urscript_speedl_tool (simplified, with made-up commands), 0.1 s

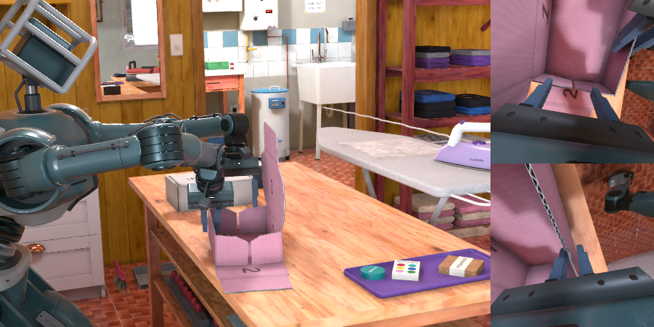R -100 520 1744, -4 93 37, -99 0 -11, 19. L -29 491 1848, 3 98 -18, -100 2 -8, 73. Base. Camera 577, -1 20 98, 100 3 0

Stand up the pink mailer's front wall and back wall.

right: speedl(in_tool([-0.021, 0.001, -0.097, 0.00, 0.00, 0.00]), a=5)
right: rq_move(130)
left: speedl(in_tool([0.000, 0.000, 0.000, 0.00, 0.00, 0.00]), a=5)
left: rq_move(83)
set_base([0.000, 0.000, 0.00])
